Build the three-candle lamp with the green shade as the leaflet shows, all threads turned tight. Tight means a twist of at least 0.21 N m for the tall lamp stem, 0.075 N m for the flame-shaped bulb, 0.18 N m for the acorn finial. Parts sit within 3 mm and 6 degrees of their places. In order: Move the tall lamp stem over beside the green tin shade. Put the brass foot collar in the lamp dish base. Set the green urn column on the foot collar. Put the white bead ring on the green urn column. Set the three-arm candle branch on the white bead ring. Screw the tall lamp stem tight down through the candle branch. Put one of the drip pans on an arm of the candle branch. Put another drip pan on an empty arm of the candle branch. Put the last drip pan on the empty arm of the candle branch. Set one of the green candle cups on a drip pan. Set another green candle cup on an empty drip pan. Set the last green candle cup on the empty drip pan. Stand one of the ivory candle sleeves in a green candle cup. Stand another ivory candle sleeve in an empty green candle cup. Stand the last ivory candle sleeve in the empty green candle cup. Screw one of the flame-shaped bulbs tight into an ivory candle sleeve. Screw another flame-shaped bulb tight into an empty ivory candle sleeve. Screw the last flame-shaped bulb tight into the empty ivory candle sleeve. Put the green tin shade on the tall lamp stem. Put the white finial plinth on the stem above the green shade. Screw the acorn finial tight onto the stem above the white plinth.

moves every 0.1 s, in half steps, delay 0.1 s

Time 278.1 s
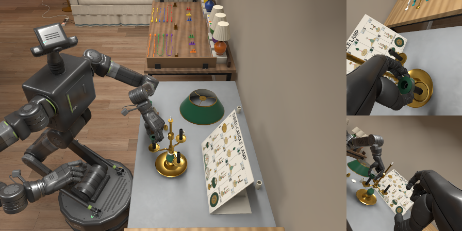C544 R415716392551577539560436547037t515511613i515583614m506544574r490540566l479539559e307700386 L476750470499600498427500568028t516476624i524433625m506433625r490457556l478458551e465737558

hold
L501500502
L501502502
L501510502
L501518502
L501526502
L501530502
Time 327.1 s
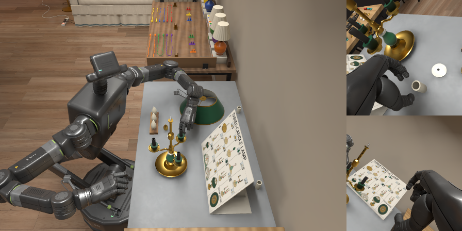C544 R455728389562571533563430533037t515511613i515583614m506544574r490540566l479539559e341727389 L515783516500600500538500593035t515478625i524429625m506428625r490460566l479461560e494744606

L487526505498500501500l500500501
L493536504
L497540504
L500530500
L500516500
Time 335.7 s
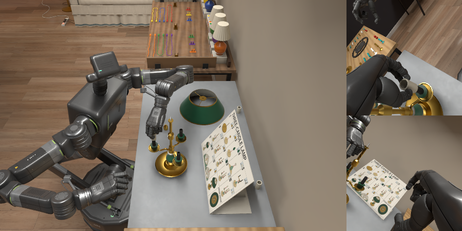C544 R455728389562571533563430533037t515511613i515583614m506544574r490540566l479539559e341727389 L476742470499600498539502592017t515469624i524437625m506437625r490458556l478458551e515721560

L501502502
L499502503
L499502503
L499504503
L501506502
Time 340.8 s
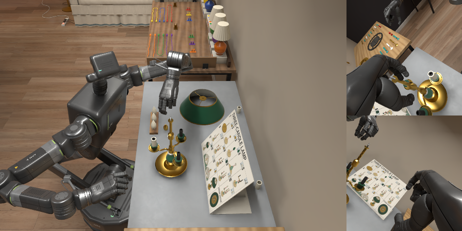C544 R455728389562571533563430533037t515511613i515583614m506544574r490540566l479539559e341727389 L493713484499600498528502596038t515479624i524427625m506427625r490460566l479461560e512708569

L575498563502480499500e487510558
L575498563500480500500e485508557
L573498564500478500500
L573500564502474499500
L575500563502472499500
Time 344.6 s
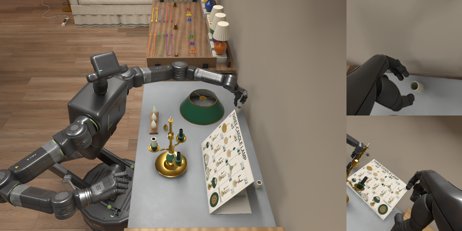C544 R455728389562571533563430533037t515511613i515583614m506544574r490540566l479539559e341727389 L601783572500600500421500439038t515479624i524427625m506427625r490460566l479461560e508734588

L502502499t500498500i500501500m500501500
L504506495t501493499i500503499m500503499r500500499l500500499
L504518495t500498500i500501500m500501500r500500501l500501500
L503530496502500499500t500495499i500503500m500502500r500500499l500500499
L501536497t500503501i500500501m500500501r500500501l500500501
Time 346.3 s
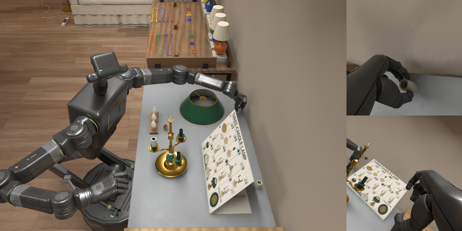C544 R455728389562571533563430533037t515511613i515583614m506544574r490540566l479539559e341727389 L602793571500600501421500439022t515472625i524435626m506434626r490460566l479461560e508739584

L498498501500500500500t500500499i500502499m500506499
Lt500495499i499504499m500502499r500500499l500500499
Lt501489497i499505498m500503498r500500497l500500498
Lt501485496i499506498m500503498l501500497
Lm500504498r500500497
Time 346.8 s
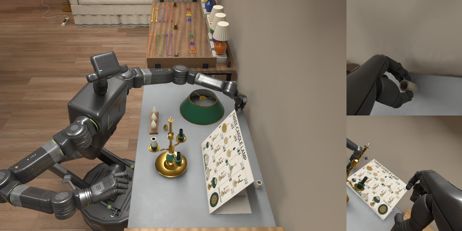C544 R455728389562571533563430533037t515511613i515583614m506544574r490540566l479539559e341727389 L602793571500600501421500439018t515472625i524439626m506438626r490460565l479461559e508739584

Li499507498m500506498r500500497l501499497
L499494503t502487497i498508498r500500497
L501492502r500500497l500500498
L500480500m499507497r500500497l500500498e501486502
L497464499t502486496l500500498e501478506
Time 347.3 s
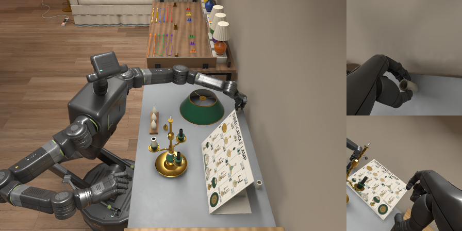C544 R455728389562571533563430533037t515511613i515583614m506544574r490540566l479539559e341727389 L602792571500600501421500438017t515470624i524439626m507438626r490460561l479460555e508738584

L495442498500502500500r500499497l500499498
L490422494500504500500l500499498
L480406483498506501500
L464398469498512501500r499499499l500499499
L448396455500518500500
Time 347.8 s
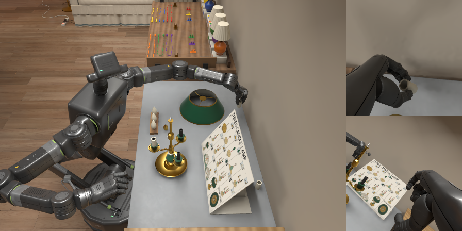C544 R455728389562571533563430533037t515511613i515583614m506544574r490540566l479539559e341727389 L600776569500600500420500441017t515470624i524439626m506438625r491459557l479459552e508731588

L435396444500522500500e488464529
L428396434500524500500i499509497r500498499l500499499e488460524
L424400431500524500500e490462516
L424414431499524503500
L423428429499526503500
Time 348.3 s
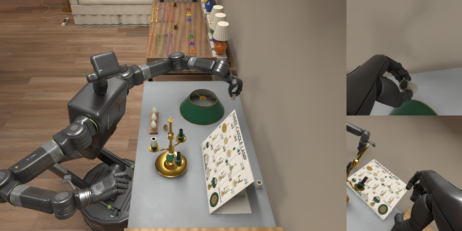C544 R455728389562571533563430533037t515511613i515583614m506544574r490540566l479539559e341727389 L584750554501600501410501457017t515470625i524439626m506438625r490457556l478458551e505722595

L423452429501526502500
L423472429500526500500
L423488429498526501500e501494497
L424496431498526501500e501494497
L423498429499526503500
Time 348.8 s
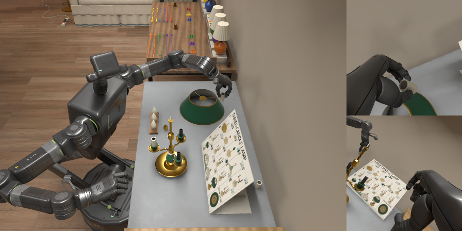C544 R455728389562571533563430533037t515511613i515583614m506544574r490540566l479539559e341727389 L564738535501600501402501479017t515470625i524439626m506438625r490457556l478458551e504719595

L423498429499526503500
L424498431501526502500
L424500431500526500500
L424498431498526501500t503486496m500506498
L425498433498526501500e515490463
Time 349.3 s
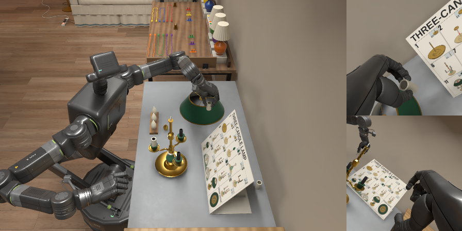C544 R455728389562571533563430533037t515511613i515583614m506544574r490540566l479539559e341727389 L544738516501600501400501502017t515470625i524439626m506438625r490457556l478458551e507718590

L424498431498526501500e512474462
L424498431500526500500e511466461
L425498433500524500500e513474455
L430498439499524503500e513486451
L439498448499520503500
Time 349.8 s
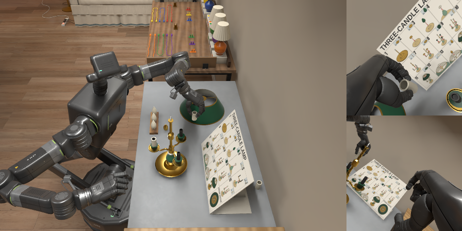C544 R455728389562571533563430533037t515511613i515583614m506544574r490540566l479539559e341727389 L526738499501600500403501523017t515470625i525439626m506438625r490457556l478458551e510713579

L451498458498516501500e507486461
L467498472500512500500e502478477
L482498487e498478488
Le498488496
L498498501
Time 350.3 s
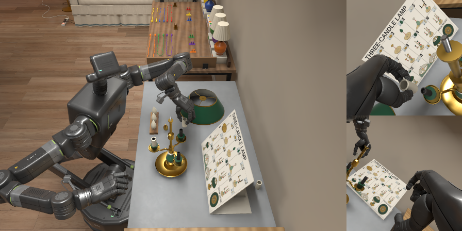C544 R455728389562571533563430533037t515511613i515583614m506544574r490540566l479539559e341727389 L513738487501600501407500538017t515470625i525439626m506438625r490457556l478458551e512708571

hold
hold
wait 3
L502500504
hold
hold
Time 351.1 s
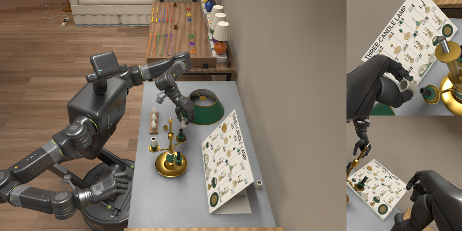C544 R455728389562571533563430533037t515511613i515583614m506544574r490540566l479539559e341727389 L513738487500600500407500538017t515470625i525439626m506438625r490457556l478458551e512708571

L499498503
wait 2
L498498501
L496500500
L492502497
L490504498497500499500
L490504498
L493504499
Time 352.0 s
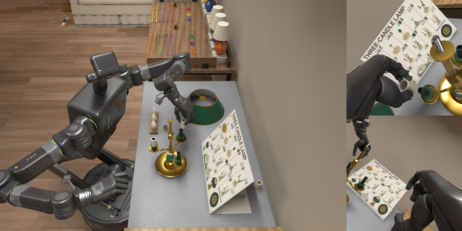C544 R455728389562571533563430533037t515511613i515583614m506544574r490540566l479539559e341727389 L512739486501600500407501538017t515470625i525439626m506438625r490457556l478458551e512708570

L493506499
L492506497
L492506497498502501500
L495506498
L496508502
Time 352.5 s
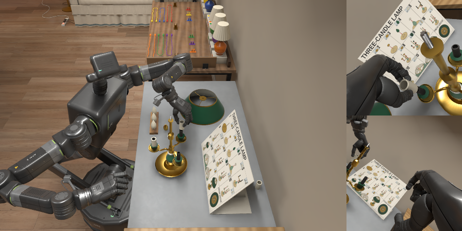C544 R455728389562571533563430533037t515511613i515583614m506544574r490540566l479539559e341727389 L510740485501600499407501538017t515470625i525439626m506438625r490457556l478458551e512709569

L498506501
L499506503
hold
L501502502
L501502502
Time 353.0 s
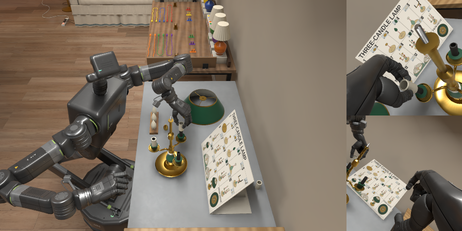C544 R455728389562571533563430533037t515511613i515583614m506544574r490540566l479539559e341727389 L509743485500600499408501538017t515470625i525439626m506438625r490457556l478458551e512710569

L499504503
hold
L499502503
hold
L500504500
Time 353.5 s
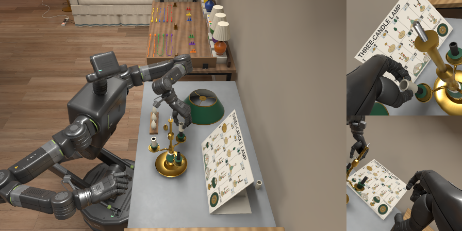C544 R455728389562571533563430533037t515511613i515583614m506544574r490540566l479539559e341727389 L509743485500600498408501538017t515470625i525439626m506438625r490457556l478458551e513711569

L500506500
L499510503
L499510503
L499508503
L501508502
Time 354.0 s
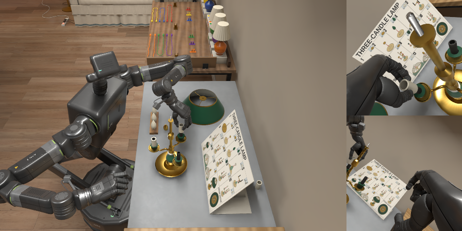C544 R455728389562571533563430533037t515511613i515583614m506544574r490540566l479539559e341727389 L509745485500600499408501539017t515470625i525439626m506438625r490457556l478458551e513712569

L501510502
L499510503
L499508503
L499508503
L501510502e499498498
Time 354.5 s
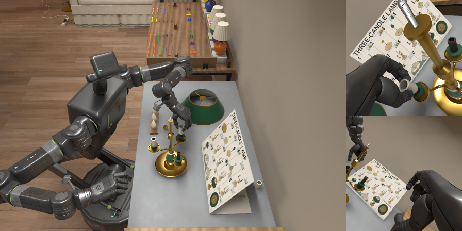C544 R455728389562571533563430533037t515511613i515583614m506544574r490540566l479539559e341727389 L509748485500600498408501538017t515470625i525439626m506438625r490457556l478458551e513714569

L501510502
L499508503
L499508503
L499508503
L501508502
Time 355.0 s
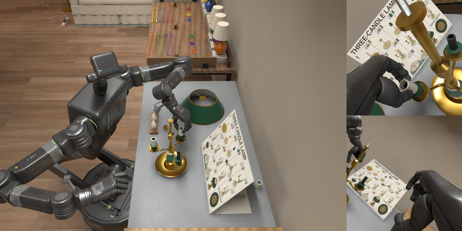C544 R455728389562571533563430533037t515511613i515583614m506544574r490540566l479539559e341727389 L509751485500600498408501538017t516471625i525439626m506438625r490457556l478458551e513714570

L501508502
L501506502
L499504503
L499504503
hold
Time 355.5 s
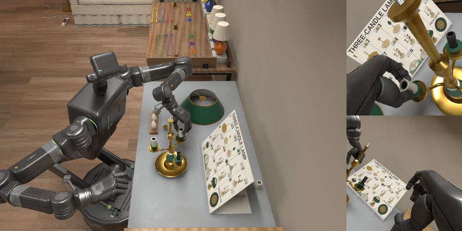C544 R455728389562571533563429533037t515511613i515583614m506544574r490540566l479539559e341727389 L509753485500600498408501538017t516471625i525439626m506438625r490457556l478458551e513716570

hold
Lt501489497i498507498m500504499
Lt500496499i499502499m500501499
Lt500501500i500499500m500499500
Lt500501500i500499500m500499500
Lt500502500i500498500m500498500
Lt500502500i500498500m500497500
Lt500505500i500493500m500494500r500501501l500501501
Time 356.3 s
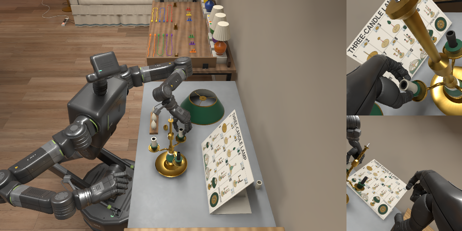C544 R455728389562571533563430533037t515511613i515583614m506544574r490540566l479539559e341727389 L509754485500600499408501538022t515473625i524437626m506436625r490457556l478458551e513716570

Lt500503500r500501502l501503503
Lt500501500m500497500r500502506l501503504
Li500499500r500501504l501501505
Rt500499501i500501502m500500501 Lr500501507l500500504
Rt501495506i501506507m499500512 Lr500501505l500500502
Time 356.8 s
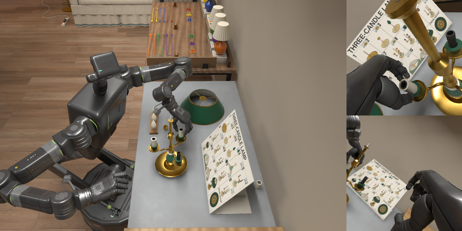C544 R455728389562571533563430533037t515511613i515583614m506544574r490540566l479539559e341727389 L509754485500600499408501538030t515476625i524431626m506431625r490459561l479461556e513716570

Rt503488509i503515510m499510532 Ll500500502
Rt500481508i506518507m499539546
Rt497484504i507511503m501559536 Lr500500501l500500502
Rt499490501i503507500m501551517
Rt500496500i503503500
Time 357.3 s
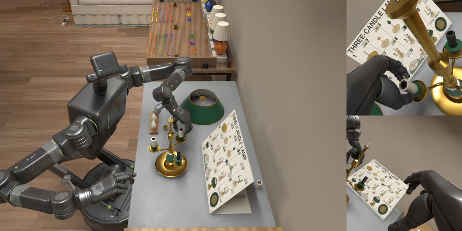C544 R455728389562571533563430533091t515491623i522603625m506589625r490540566l479539559e341727389 L509754485500600498408501538030t515476625i524431626m506431625r490460566l478461559e513716570

Rt501498500m500509500 Ll501500501
hold
Rm500501500
R505496504498498501500
R514496509496494505500
R524496512493490508500
